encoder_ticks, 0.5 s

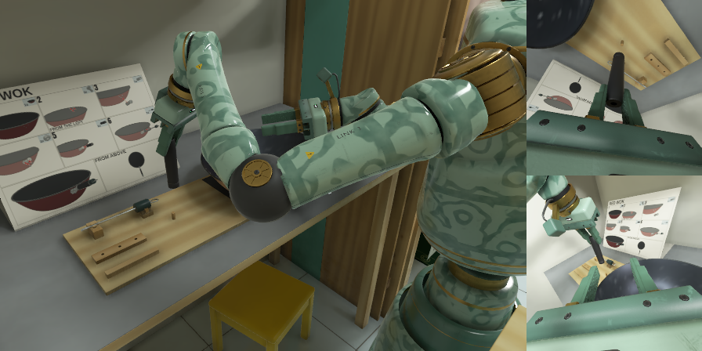R joints 51 -1 -74 111 1 -80 -102, 463 177 210, 81 56 -17, 57 -82 1, 52. L joints 65 47 -38 99 93 -123 -95, 593 347 189, 42 10 -90, -22 98 0, 23. Torso joints 287. Base. Camera 24 830 537, 49 -71 -50, -82 -57 1
2623,2034,1200,3307,2064,1136,890,52,2789,2586,1615,3172,3101,653,968,23,287,0,0,2048

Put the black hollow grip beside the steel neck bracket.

2623,2035,1200,3306,2063,1137,891,52,2848,2593,1638,3276,3313,564,869,0,287,0,0,2048
